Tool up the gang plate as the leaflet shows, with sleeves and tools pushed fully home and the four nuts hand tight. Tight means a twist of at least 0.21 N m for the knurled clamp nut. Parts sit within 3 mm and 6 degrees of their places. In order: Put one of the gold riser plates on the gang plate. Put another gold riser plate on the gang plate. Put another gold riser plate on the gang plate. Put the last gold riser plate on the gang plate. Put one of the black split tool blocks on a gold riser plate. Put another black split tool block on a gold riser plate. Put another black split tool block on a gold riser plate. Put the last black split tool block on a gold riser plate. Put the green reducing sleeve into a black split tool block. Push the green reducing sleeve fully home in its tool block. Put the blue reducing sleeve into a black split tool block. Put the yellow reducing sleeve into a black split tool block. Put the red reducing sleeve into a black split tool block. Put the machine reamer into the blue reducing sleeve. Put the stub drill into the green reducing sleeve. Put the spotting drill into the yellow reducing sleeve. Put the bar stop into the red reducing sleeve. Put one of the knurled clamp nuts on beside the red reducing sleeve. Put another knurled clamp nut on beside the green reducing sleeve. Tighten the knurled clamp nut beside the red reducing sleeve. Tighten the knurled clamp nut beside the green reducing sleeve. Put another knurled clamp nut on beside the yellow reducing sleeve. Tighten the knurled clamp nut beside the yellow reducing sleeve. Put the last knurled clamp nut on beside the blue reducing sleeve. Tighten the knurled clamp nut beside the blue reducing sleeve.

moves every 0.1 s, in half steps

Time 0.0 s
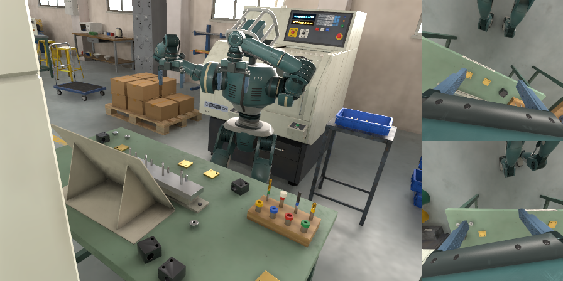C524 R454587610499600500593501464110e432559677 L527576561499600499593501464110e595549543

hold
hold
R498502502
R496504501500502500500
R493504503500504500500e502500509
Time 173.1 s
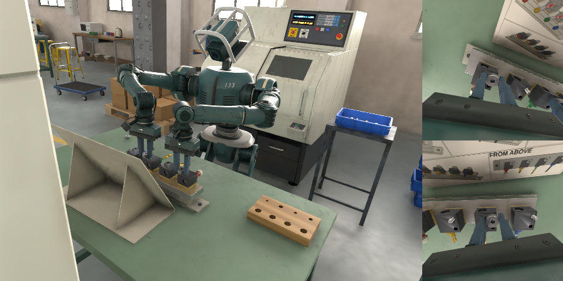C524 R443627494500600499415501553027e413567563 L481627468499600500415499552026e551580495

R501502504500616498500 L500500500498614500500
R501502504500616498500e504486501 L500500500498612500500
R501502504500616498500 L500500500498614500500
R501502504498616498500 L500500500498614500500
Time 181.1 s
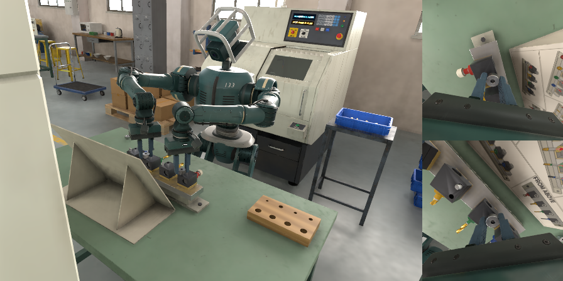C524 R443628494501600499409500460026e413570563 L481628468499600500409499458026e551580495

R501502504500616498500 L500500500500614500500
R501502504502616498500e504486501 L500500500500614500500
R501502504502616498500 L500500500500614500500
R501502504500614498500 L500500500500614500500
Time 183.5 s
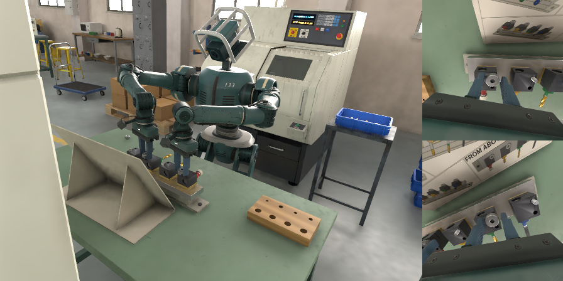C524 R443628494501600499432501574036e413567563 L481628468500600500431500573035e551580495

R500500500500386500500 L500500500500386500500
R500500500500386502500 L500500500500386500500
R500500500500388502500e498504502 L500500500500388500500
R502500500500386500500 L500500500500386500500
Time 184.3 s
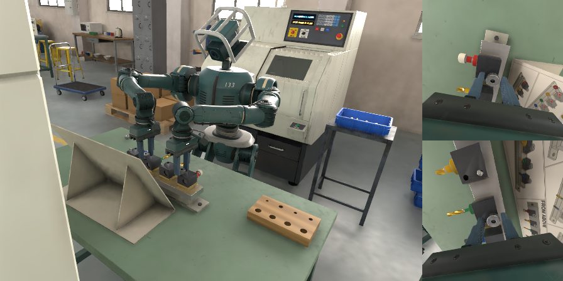C524 R443628495501600499447500415036e412572563 L481628468499600499448499414035e551580495

R500500498500394502464 L500500500500394500465
R500500500500434502500 L500500500500434500500
R500500502500486500500 L500500500500486500500
R500500502500546498500e499490504 L500500500500544500500
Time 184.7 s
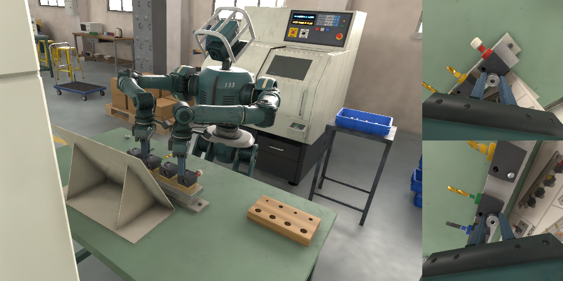C524 R443628494501600499493499400027e412573563 L481628468500600499494499400027e551580495

R500502502500592498500 L500500500500590500500
R500502502500610500500 L500500500500610500500
R500502502500614498500 L500500500500614500500
R499502504500618498500 L500500500500614500500
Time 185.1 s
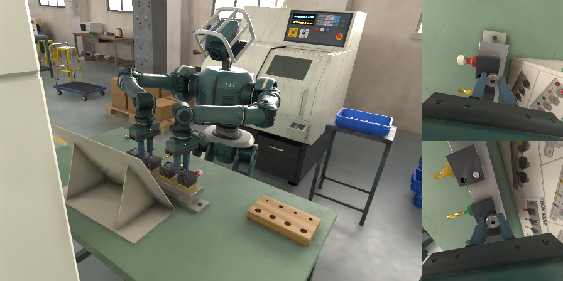C524 R443628494501600499434499425026e412571563 L481628468499600499434499424026e551580495

R499502504500616498500 L500500500500612500500
R501502504502616498500e504486501 L500500500500614500500
R502502502502618498500 L500500500500614500500
R502502502502618498500 L500500500500614500500
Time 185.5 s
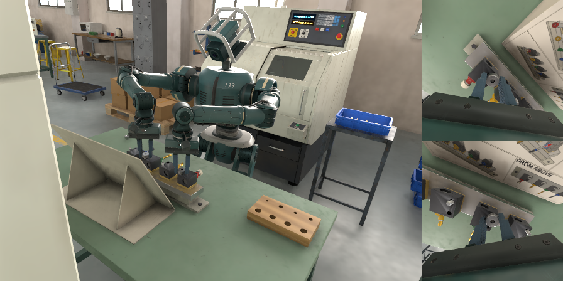C524 R443628494501600499401501511026e413569563 L481628468499600500401499511027e551580495

R502502502500620500500 L500500500500616500500
R500500500500620500500 L500500500498616500500
R498500500500616498500 L500500500498616500500
R498500500500616498500e504484501 L500500500500618500500
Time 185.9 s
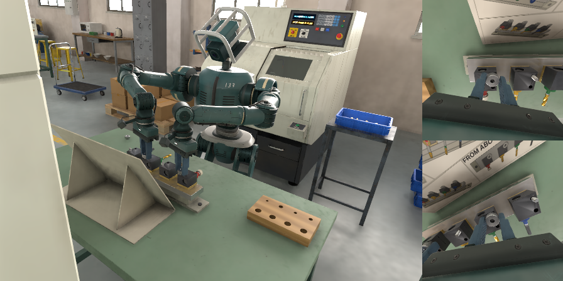C524 R443628494501600499436501577028e414567563 L481628468499600499434500575028e551581495

R498500502500618500500 L500500500500618500500
R496500501500618500500 L502500500500618500500
R496500501500618500500 L502500500500616500500
R497500504500618498500 L500500500498616500500
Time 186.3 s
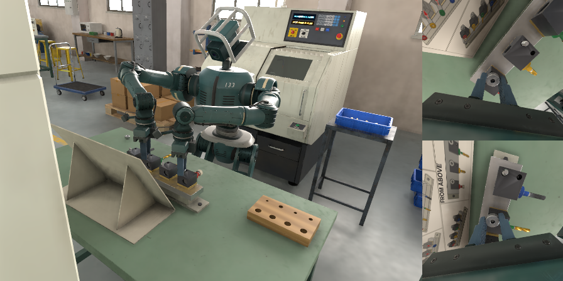C524 R443628494501600499527501596028e415564563 L481628468499600500525500597028e552581495

R499500504500610500500 L500500500498610500500
R500500502500568500500 L500500500500568500500
R502500502498526500500 L500500502500526500500
L498500502500508500500
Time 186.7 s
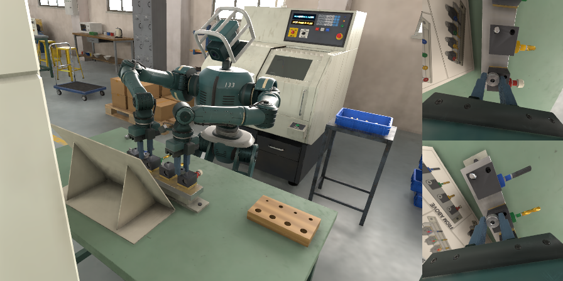C524 R443628494501600499571500570027e415562563 L481628467499600500570501572027e552581495

hold
hold
R502500502500502500520 L500500502500502500519
hold
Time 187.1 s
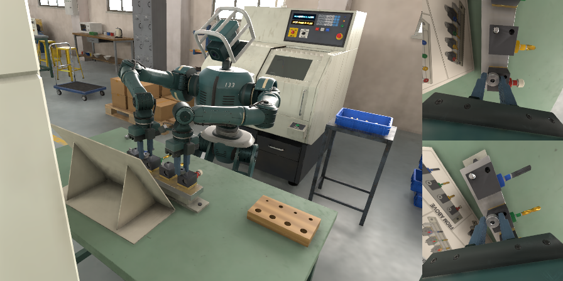C524 R443628494501600499571500570027e415562563 L481628467499600500570501571027e551581495

hold
hold
R498496500 L500496498
R498470500 L503476496
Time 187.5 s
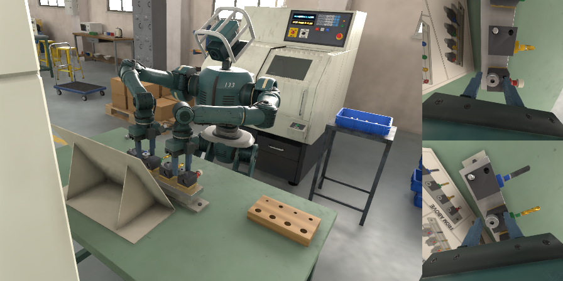C524 R443628495501600499572500569047e415562563 L481628468499600500571501571046e551581495

R500444502 L512454492
R496442511500496500500 L537442474
R487456528502488500500 L563438455
R468478563502464500500e459482557 L582432440
